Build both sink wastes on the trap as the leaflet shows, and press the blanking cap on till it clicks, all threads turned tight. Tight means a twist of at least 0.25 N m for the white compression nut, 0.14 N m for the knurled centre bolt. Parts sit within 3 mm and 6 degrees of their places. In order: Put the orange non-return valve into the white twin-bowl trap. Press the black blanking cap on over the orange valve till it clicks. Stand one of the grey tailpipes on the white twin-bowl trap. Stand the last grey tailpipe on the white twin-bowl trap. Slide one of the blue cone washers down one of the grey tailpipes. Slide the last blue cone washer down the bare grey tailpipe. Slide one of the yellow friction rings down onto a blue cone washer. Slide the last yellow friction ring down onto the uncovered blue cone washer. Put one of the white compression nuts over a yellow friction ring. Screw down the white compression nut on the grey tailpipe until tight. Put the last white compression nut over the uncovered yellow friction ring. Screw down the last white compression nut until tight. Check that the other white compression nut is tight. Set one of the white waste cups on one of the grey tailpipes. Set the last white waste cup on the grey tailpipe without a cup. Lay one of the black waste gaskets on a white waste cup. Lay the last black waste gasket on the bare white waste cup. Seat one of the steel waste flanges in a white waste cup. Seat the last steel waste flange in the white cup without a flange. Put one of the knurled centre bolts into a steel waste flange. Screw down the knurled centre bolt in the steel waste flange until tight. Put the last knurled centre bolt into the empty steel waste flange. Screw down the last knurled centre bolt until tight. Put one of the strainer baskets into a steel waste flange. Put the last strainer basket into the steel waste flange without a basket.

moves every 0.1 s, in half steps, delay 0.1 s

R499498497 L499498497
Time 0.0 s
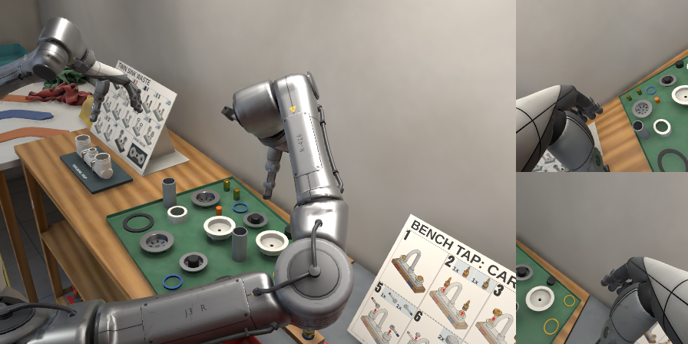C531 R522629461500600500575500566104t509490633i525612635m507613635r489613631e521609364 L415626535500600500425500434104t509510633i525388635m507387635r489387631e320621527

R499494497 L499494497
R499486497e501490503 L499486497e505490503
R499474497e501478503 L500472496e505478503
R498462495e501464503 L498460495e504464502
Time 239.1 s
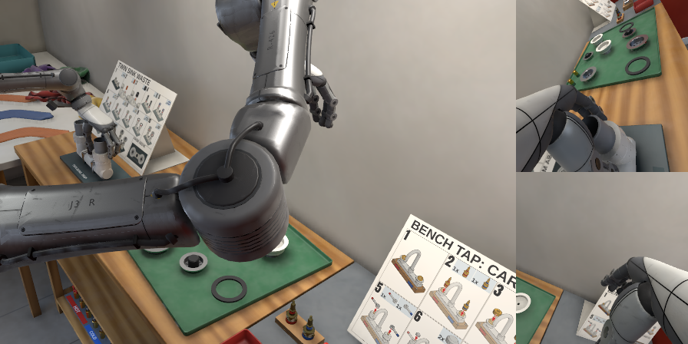C531 R520586444500600500589500545104t509490633i525612635m507613635r489613631e496567350 L386681581498600499403498525062t512488634i526410635m506410635r489456568e296617540

L501498494501396498500
L501496494502398496500e474578447
L501496494505396496500
L499498497504392497500
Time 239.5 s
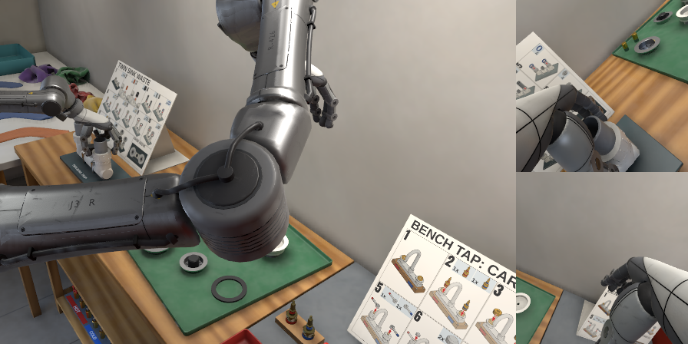C531 R520587444500600500589500545104t509490633i525612635m507613635r489613631e496567350 L386681581499600498412498452062t512488634i526410635m506410635r489456571e286622531

L501496498503392499500
L504496497502398501500
L502496496504410502500
L502498496504432502500t501497500i500503500m500503500
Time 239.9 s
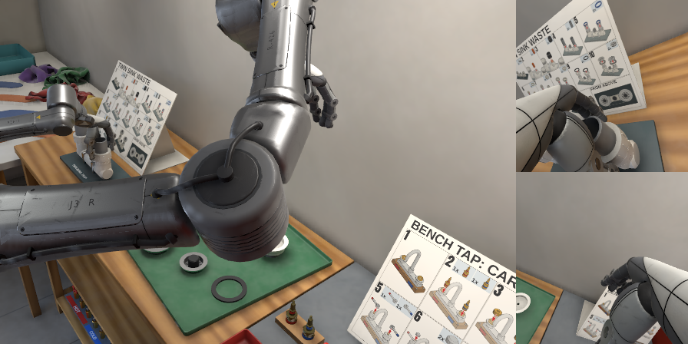C531 R520587444500600500589500545104t509490633i525612635m507613635r489613631e496567351 L386681581501600498468499405062t512488634i526410635m506410635r489456571e294645523

L499498497502460501500t501495500i500505500m500505500
L497498496501482503500t501495500i500505500m500505500
Lt500501500i500505500m500505500
L499496497500504500500t500501500i500505500m500505500
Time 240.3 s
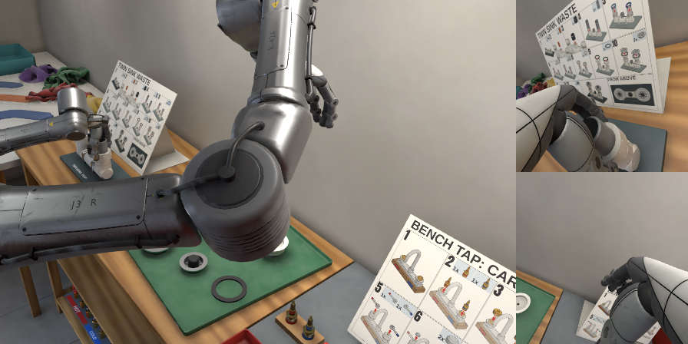C531 R520587444500600500589500545104t509490633i525612635m507613635r489613631e496567351 L386681581500600500493500400054t513485634i526415636m506415636r489456571e303652522

L499498497500512500500i500501500m500501500
L499498497500524500500t500494500i500502500m500502499
L499496497500544500500t501488499i499504499m500504498r500500497
L499496497500566500500t501484498i499507499m500507498
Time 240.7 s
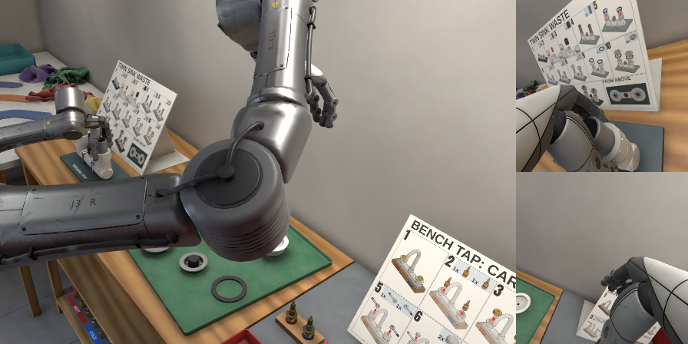C531 R520587444500600500589500545104t509490633i525612635m507613635r489613631e496567351 L386681581500600499480499402052t513485634i526417636m506417635r489456571e301651522

L497498496500588500500t501485498r500500497
L496498498501602498500t501484498i500507499m500508499r500500497
L496496498499608497500t501485498r500500497
L496498498499606497500t500485498r500500497
